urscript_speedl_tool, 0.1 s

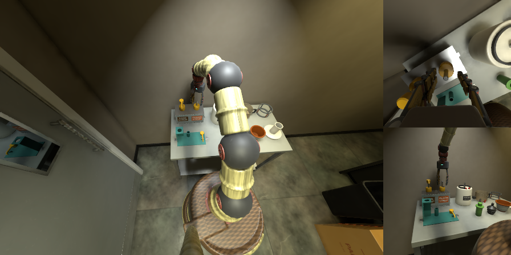R 44 729 725, 0 100 0, 91 0 -41, 59. Camera 933, 0 83 55, 100 0 0

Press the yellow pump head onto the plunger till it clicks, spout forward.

speedl(in_tool([-0.119, 0.054, -0.079, 0.00, 0.33, -1.56]), a=5)
rq_move(155)
